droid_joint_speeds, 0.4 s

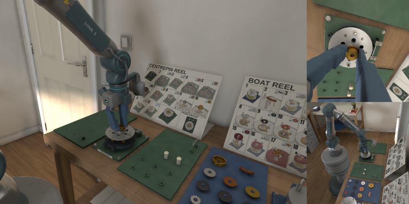R joints 61 7 126 0 40 87, 238 -373 89, 7 -12 -99, 53 -84 14, 26. Torso joints 75. Base. Camera -368 -244 431, 86 -35 -37, -35 -93 7

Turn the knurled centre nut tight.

[-0.11, 0.04, -0.05, -0.39, 0.16, 2.53, 0.73, 0.000, 0.000, 0.000, 0.000]
